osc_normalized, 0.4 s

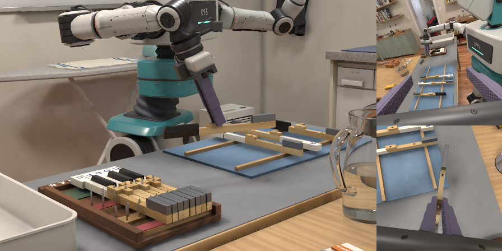R 426 -523 144, 26 27 -93, 71 -70 0, 12. L 382 221 466, -12 -92 -38, -97 18 -13, 128. Base. Camera 970 -1731 423, -45 87 -22, 89 45 -3

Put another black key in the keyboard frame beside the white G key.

[-0.151, -0.600, 0.002, -0.005, 0.001, -0.658, 1.00, 0.000, 0.000, 0.000, 0.000, 0.000, 0.000, -1.00, 0.000, 0.000, 0.000]
